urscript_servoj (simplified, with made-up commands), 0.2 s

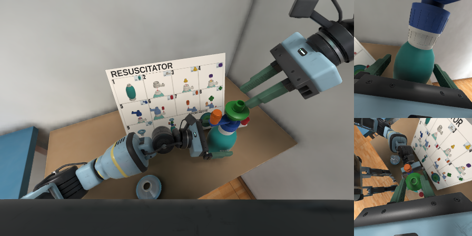R joints 137 63 -90 122 123 -67 150, 418 -163 327, 3 59 -80, 100 -3 1, 37. L joints 62 17 -64 103 -106 26 -35, 419 -158 122, 12 -98 -16, -99 -13 0, 110. Torso joints 388. Base. Camera 195 0 542, 59 0 -81, 0 -100 0
right: servoj([2.3881, 1.0967, -1.5691, 2.1269, 2.1449, -1.1698, 2.6192])
right: rq_move(168)
left: servoj([1.0833, 0.2894, -1.1174, 1.7997, -1.8538, 0.4592, -0.6146])
left: rq_move(0)
set_torso([0.388])
set_base([0.000, 0.000, 0.0000])

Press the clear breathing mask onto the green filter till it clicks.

right: servoj([2.4824, 1.0949, -1.5447, 2.0873, 2.2379, -1.2521, 2.6340])
left: servoj([1.0790, 0.3163, -1.1114, 1.8260, -1.8429, 0.4616, -0.6150])
